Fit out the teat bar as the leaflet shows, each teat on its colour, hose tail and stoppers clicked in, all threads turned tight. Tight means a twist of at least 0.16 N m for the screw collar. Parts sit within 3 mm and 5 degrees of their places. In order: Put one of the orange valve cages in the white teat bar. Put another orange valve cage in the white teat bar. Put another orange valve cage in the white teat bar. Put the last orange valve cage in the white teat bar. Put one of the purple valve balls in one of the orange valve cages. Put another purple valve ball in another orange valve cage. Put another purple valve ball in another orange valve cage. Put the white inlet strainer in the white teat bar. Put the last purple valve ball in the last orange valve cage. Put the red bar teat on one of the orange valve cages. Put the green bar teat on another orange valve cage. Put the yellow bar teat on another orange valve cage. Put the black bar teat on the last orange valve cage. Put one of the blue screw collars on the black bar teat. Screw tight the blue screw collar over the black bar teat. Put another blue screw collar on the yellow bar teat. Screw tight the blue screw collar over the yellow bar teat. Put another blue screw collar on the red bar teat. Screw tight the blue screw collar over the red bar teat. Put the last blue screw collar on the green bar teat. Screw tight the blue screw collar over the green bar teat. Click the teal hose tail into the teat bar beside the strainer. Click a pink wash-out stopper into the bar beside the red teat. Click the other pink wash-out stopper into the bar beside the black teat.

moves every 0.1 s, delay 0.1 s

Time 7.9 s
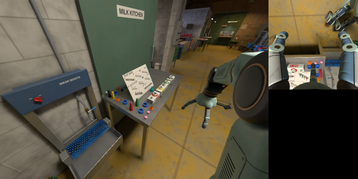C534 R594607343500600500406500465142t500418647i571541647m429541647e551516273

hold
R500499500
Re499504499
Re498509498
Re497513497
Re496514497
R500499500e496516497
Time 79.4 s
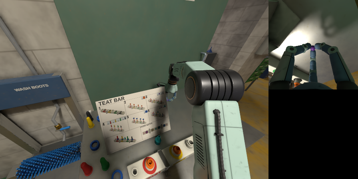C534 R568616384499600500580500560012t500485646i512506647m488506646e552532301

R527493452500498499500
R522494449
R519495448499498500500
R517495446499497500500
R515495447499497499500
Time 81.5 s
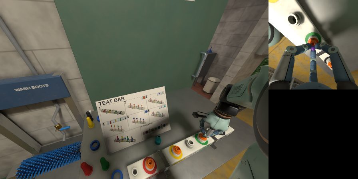C534 R593615317500600499573500569012t500485646i512507647m488507646e542513259

R500503499
hold
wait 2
Rt500502499i498499499m502498499
R500501500t500499500i499500500m501500500
Rt500498500i502501500m498501500
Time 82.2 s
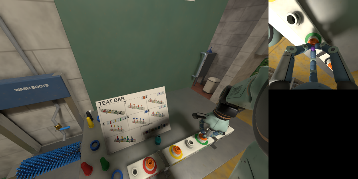C534 R593616317500600499573500569013t500485646i512507647m488507647e542513259

Rt500496500i504502500m496502500
Rt500491500i510506500m491505500
Rt500493500i508505500
Rt500495500
Ri502501500
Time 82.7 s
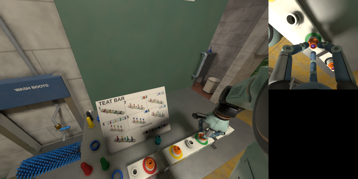C534 R593616317500600499573500569032t500476646i521512647m479512647e542513259

hold
hold
R500496501
R499489501
R497483508501501500500
R494481520501502500500
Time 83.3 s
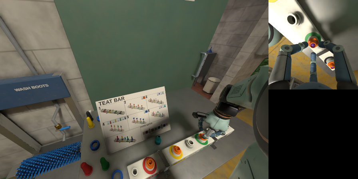C534 R593613317500600500573500568034t500475646i522512647m478513647e541513258

R490484534500504500500
R488492545500505500500
R486498551500506500500
R485502552500506500500
R485504553501506500500
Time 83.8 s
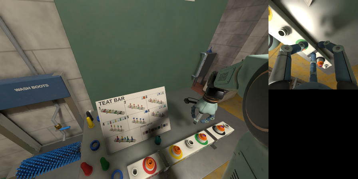C534 R587608339501600499579500562034t500475646i522512647m478513647e548515270

R486504552501506500500
R485503552501506500500
R485503553501507501500
R483502552501507501500
R481502552501507500500
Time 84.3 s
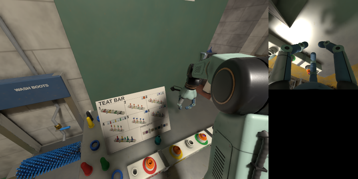C534 R578609367500600499585500552034t500475646i522512647m478513647e553524290

R476502548501506500500
R470503546501506500500
R464503540501506500500
R458503531501506500500
R453504521501506501500
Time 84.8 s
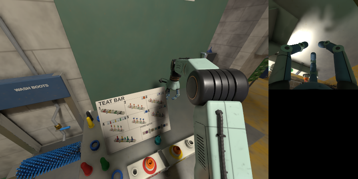C534 R562611391501600499591500542034t500475646i522512647m478513647e550537307

R449506513501505501500
R446506507501505500500
R447506502501506500500
R447507497501507501500
R447509494500509501500
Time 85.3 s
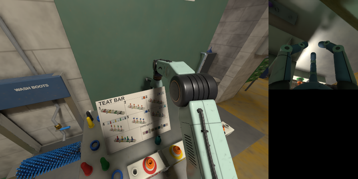C534 R530614395501600500595499530034t500475646i522512647m478513647e539540310

R448510492500511500500
R448511490500513500500
R449513488501515501500
R451516487501517501500
R457519487500516501500
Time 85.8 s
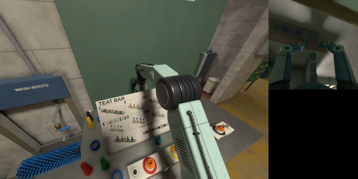C534 R503621390501600500600499504034t500475646i522512647m478513647e529541308

R466521490500514501500
R479520493500510500500
R489516496500505500500
R496510499
R499505500
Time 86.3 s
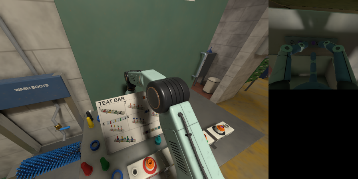C534 R492630386501600500599499489034t500475646i522512647m478513647e524543309

hold
hold
hold
R503506499t500504501i495497500m504497500
R504512499
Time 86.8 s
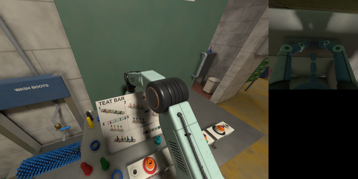C534 R492631386501600500599500489032t500476646i521512647m479512647e524544309

R503514500t500505500i495497500m505497500
R501514500t500506500i495497500m505497500
R500511500t500506500i495497500m505497500
R500507500t500505500i495497500m505497500
Rt500506500i495497500m505497500
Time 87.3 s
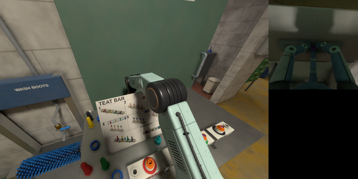C534 R493638386500600500599500489014t500485647i513507647m487507647e524545310

R500501500t500506500i495497500m505497500
Rt500502499i496498498m504498498
R500502500t500503497i494497496m506497496
hold
hold
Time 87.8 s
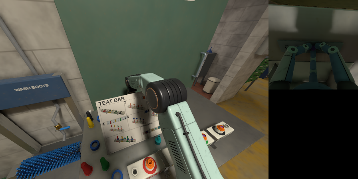C534 R493638386500600500599500489012t500486646i512507647m488507647e524545310

Rm505498498
hold
R500499500
R502491501
R506481504
R518475510
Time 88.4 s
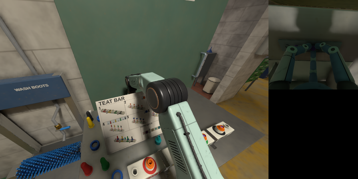C534 R495632387500600500599500489012t500486646i512507647m487507647e525544309

R530474516
R540477519
R546481519
R548484517500499500500
R550484514
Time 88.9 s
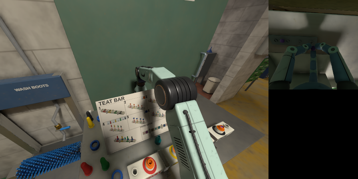C534 R515622396500600500599500489012t500486646i512507647m487507647e533544312

R551484508
R551484502500499500500
R551484496
R550484490
R548483483
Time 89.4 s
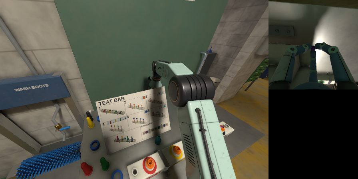C534 R543613396499600500600501491012t500486646i512507647m487507647e544539310

R547483477
R542484473
R540483469499499499500
R538483464
R533485460
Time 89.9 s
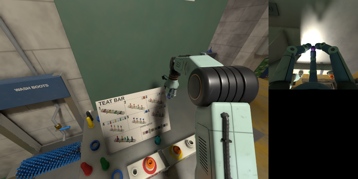C534 R566604381500600500600500492012t500486646i512507647m487507647e551528296

R523487455500502500500
R509491453500503500500
R492497451499503499500
R478503452499503499500
R474506453
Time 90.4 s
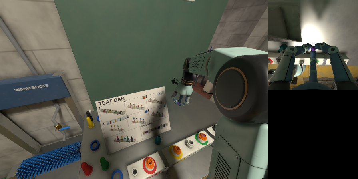C534 R567601353500600501599500487012t500486646i512507647m487507647e547516274

R477506452499501500500t500503499i495498498m505497497
R479506449
R482506448
R484506449
R485506449499499501500
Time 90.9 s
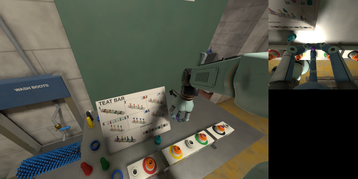C534 R557605328501600501599500486012t500486647i512507647m488507646e541512248

R486508448
R488509449499499500500
R490511457499499500500
R492512466499499500500
R495512478
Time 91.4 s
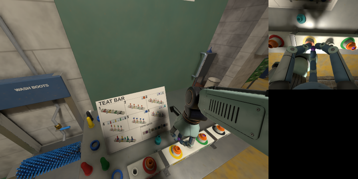C534 R551611302500600500599500488012t500486647i512507647m488507646e539513224

R498510488
R499506496
hold
R500500500
hold
R500500500
R500503500
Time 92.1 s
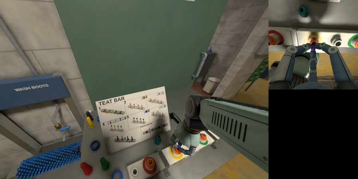C534 R551613300500600500599500488012t500486647i512507647m488507646e539514222

R500507500
R500507501
R500505501
hold
hold
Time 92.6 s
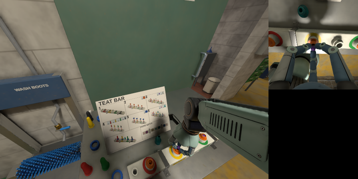C534 R551616301500600500599500488012t500486647i512507647m488507646e539513224

hold
Rt500502499i497499499m502499499
R500501500t500499500i499500500m501500500
Rt500498500i502501500m498501500
Rt500496500i504502500m496502500
Rt500490500i510506500m491505500
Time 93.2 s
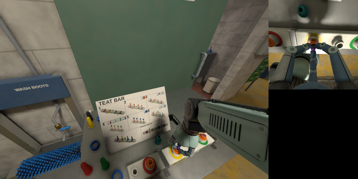C534 R551616300500600500599500488016t500484647i513508647m486508647e539513224

Rt500490500i510506500m491505500
Ri507504500m494504500
hold
hold
hold
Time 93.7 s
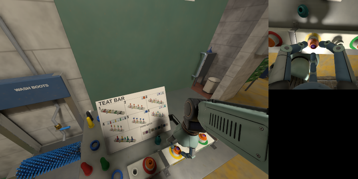C534 R551616301500600500599500488037t500473647i523513647m477513647e539513224

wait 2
R499496500
R499489500
R494481502500499500500
R487473507500497500500
R477469513500495500500
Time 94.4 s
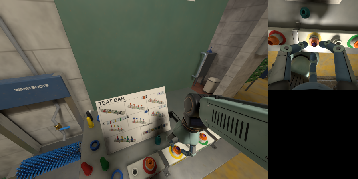C534 R548608302500600500600500490037t500473647i523513647m477513647e541514221

R466469518500494500500
R459471520500493501500
R457474521500492501500
R456475521500492501500
R456476520500492501500
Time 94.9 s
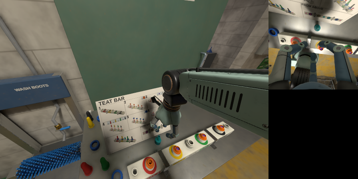C534 R527592312501600500600499504037t500473647i523514647m477513647e552512231

R455475519500492501500
R456474519500492501500
R455474519500492501500
R455475520500492501500
R456476521500492500500
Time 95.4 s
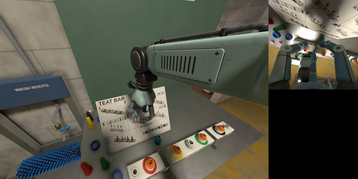C534 R500577323500600500598499520037t500473647i523514647m477513647e550511249

R456476523500492500500
R456479526500493501500
R457482529500493501500
R457485531500492501500
R457488532500492501500
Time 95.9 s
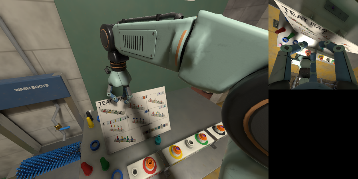C534 R479567336500600500595500532037t500473647i523514647m477513647e535516270

R456493532500492500500
R456500531500492500500
R455508528500492500500
R454516525501492501500
R456526519501493501500
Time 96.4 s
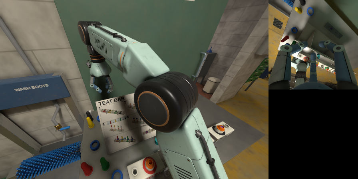C534 R454568351500600500589500546037t500473647i523514647m477513647e510535291

R459534513502494502500
R463539508502494501500
R468542504502495500500
R471548501503496500500
R477550499504497500500
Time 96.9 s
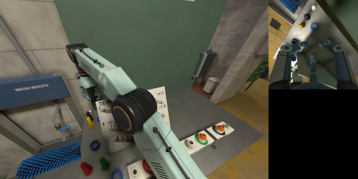C534 R434593354500600504583498555037t500473647i523514647m477513647e498547296

R483546498504497500500
R489541499
R494532499501499501500
R498522499
R499511500
